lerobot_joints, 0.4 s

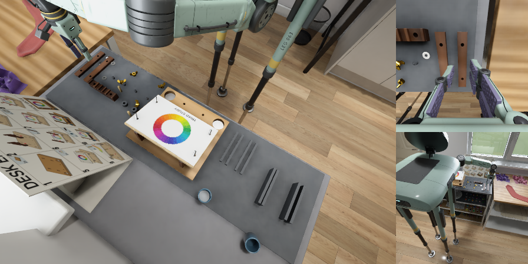R joints 11 108 100 80 70 84 -90, 600 -459 846, 0 0 -100, 3 -100 0, 32. Torso joints 593. Base. Camera 804 170 1375, -34 -18 -92, -57 82 5
{"j1.pos": 11.2, "j2.pos": 108.4, "j3.pos": 100.0, "j4.pos": 80.0, "j5.pos": 70.2, "j6.pos": 83.9, "j7.pos": -90.3, "grip.pos": 27, "t1.pos": 592.7, "forward.pos": 0.0, "left.pos": 0.0, "turn_left.pos": 0.0}

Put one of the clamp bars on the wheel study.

{"j1.pos": 11.2, "j2.pos": 106.9, "j3.pos": 101.2, "j4.pos": 80.8, "j5.pos": 71.5, "j6.pos": 82.1, "j7.pos": -90.7, "grip.pos": 27, "t1.pos": 592.6, "forward.pos": -0.1, "left.pos": -0.1, "turn_left.pos": 0.0}
